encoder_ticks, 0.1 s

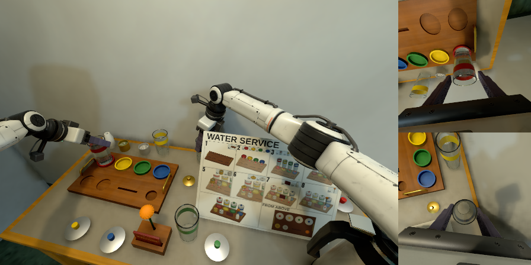R joints 75 17 -68 44 72 -77 -18, 676 -169 107, 20 17 -97, 66 -75 0, 67. L joints 82 29 -95 39 108 -43 155, 764 260 131, 55 -29 -78, 46 89 -1, 83. Torso joints 387. Base. Head -14 38. Camera 154 -21 589, 77 -19 -61, -24 -97 0
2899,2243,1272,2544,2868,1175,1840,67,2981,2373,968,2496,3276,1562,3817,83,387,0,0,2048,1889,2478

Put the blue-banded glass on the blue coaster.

2905,2243,1274,2543,2869,1169,1839,57,2997,2392,943,2531,3281,1569,3836,83,388,0,0,2048,1889,2478
